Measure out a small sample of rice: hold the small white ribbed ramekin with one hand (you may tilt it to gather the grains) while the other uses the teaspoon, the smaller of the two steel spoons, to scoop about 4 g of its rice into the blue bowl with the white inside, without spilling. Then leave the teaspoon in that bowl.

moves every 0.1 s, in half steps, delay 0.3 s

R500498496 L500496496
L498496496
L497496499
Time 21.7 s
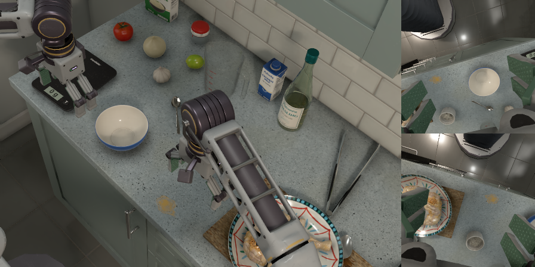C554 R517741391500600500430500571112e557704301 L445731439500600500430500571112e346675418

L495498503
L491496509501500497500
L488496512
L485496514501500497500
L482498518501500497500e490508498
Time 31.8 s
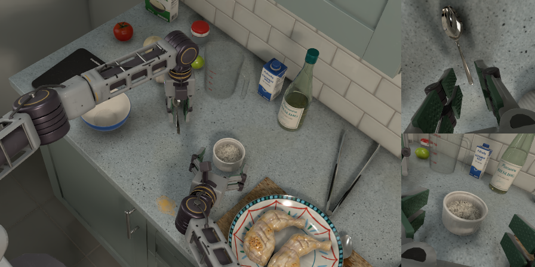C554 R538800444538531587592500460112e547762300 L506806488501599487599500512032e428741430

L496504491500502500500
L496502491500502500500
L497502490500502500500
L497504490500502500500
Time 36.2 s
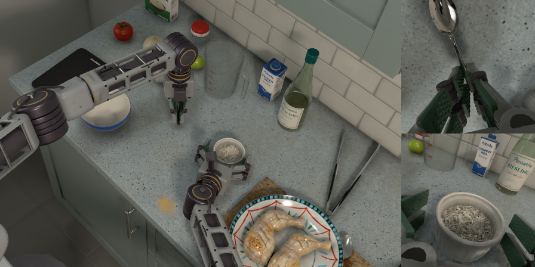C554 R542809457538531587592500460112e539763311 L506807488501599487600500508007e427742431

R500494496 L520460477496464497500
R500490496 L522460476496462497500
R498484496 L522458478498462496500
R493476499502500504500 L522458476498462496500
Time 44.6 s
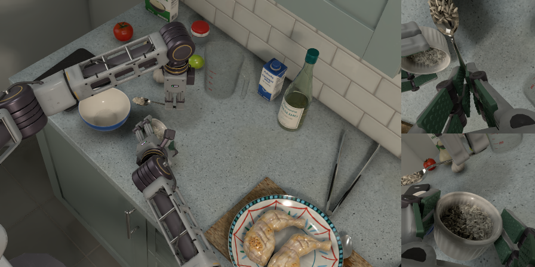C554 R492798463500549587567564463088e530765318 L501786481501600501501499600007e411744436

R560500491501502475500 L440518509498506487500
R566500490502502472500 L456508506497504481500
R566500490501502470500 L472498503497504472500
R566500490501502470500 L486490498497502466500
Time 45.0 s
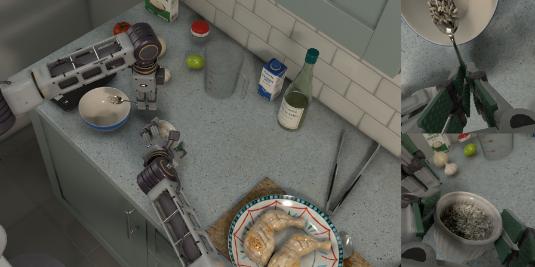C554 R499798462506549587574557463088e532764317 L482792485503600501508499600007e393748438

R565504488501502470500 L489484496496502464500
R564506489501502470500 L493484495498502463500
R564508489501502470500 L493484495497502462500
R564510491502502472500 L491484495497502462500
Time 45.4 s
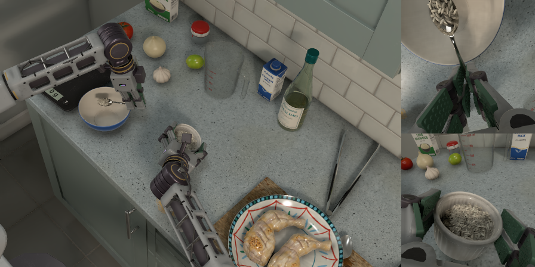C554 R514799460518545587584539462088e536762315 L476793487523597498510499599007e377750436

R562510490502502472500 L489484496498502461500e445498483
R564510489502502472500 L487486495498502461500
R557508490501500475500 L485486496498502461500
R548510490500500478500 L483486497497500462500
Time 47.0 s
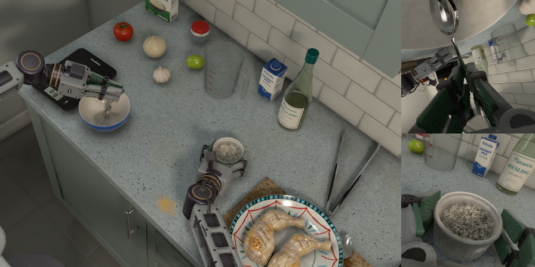C554 R542809457538531587592500460088e539763311 L462785488595529495506498600007e341761415

L512518496501498538500
L508522498501496538500
L506522499502496535500
L505522497502498530500
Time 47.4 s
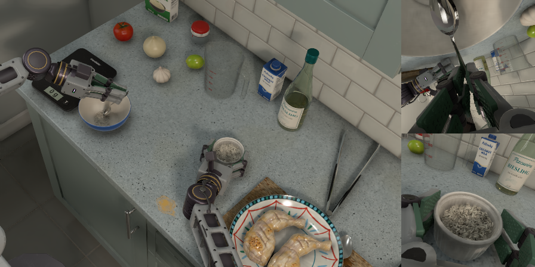C554 R542809457538531587592500460088e539763311 L464788488589545496505499600007e341753420

L504520498502498526500
L504518498502498521500
L501512497501498515500
L500508496501500511500
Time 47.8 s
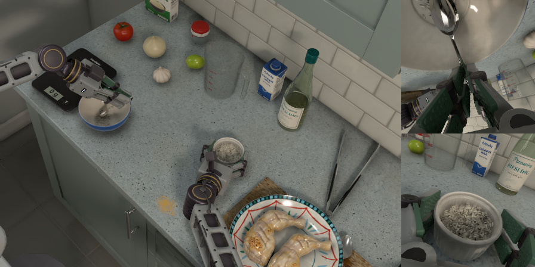C554 R542809457538531587592500460088e539763311 L466794489575566498503499600007e345748425

L500502496501500506500
L500500496499500503500
hold
hold
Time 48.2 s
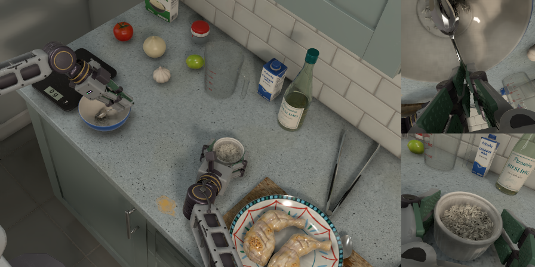C554 R542809457538531587592500460088e539763311 L466797489566575499502499600007e349749427

hold
hold
hold
R500496496500500500523 L499496498500500500515
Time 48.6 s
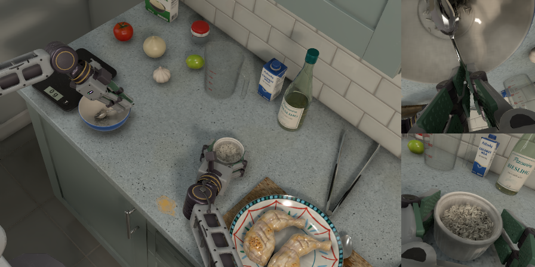C554 R542809457538531587592500460088e539763311 L467798489565576498502500600007e349749427

hold
L500496496
hold
hold
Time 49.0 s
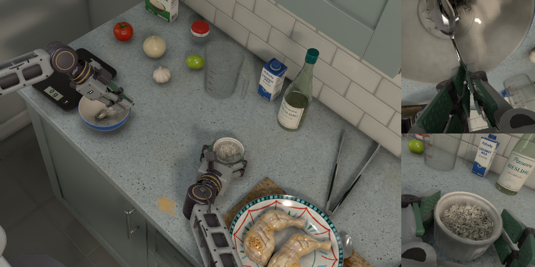C554 R542809457538531587592500460089e539763311 L466798489565576498503500600009e350749427

hold
hold
R496494493 L496490497
R493488486 L492482497
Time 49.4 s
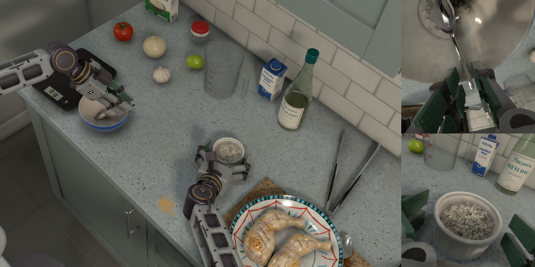C554 R542809457538531587592500460112e539763311 L467798489565576498503500600022e350749427

R488480470 L481466498
R483472457 L474452497
R482462449 L470440497
R479452448 L469436495
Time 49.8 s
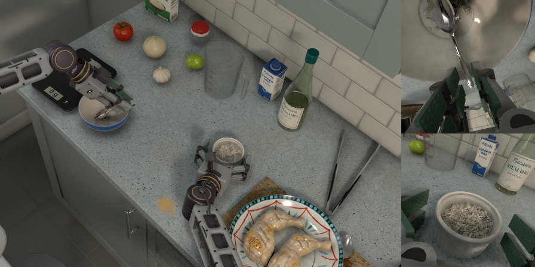C554 R542808456538531587592500460112e540763310 L466797489565576498503500600022e349748427

R479442448 L472426498
R480438450 L477424498
R486448462 L484438499
R491466478 L489460496
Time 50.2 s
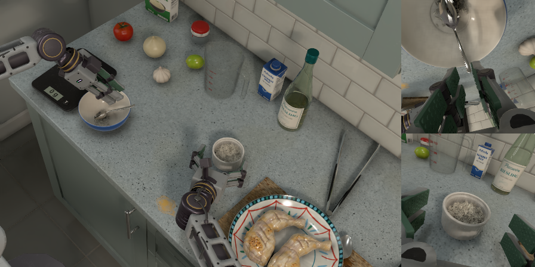C554 R537800446538531587592500460112e546762301 L460785489565576499502500600022e343741427

R496482488 L496480497
L499492498
hold
hold
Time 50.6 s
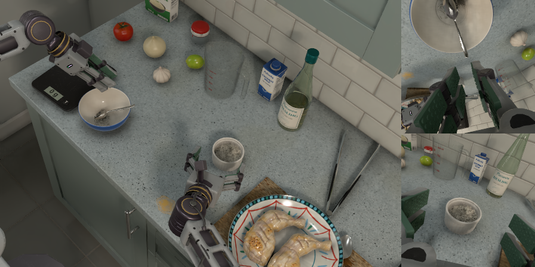C554 R534790438538531587592500460112e551758295 L456772489565576499502500600022e340735426

hold
hold
hold
L498496496
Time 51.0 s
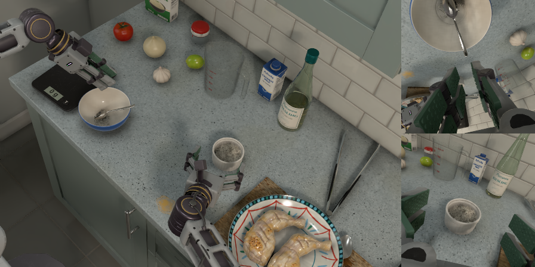C554 R534790438538531587592500460112e551758295 L456772489565576498502500600022e340735426

hold
hold
hold
hold
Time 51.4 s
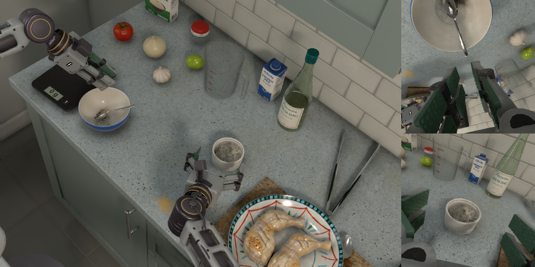C554 R534790438538531587592500460112e551758295 L456772489565576498503500600022e340735426

hold
hold
hold
hold
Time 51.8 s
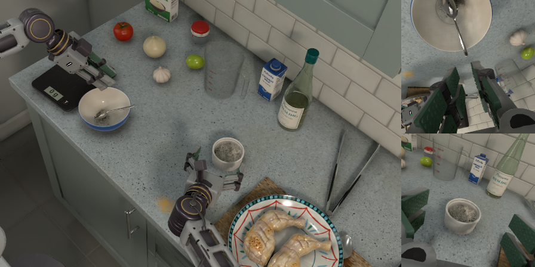C554 R534790438538531587592500460112e551758295 L456772489565576498503500600022e340735426

hold
hold
hold
hold
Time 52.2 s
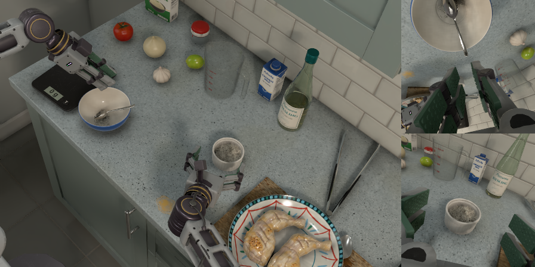C554 R534790438538531587592500460112e551758295 L456772489565576498502500600022e340735426

hold
hold
hold
hold
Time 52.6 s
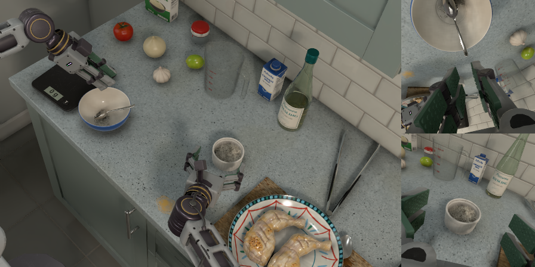C554 R534790438538531587592500460112e551758295 L456772489565576498502500600022e340735426

done
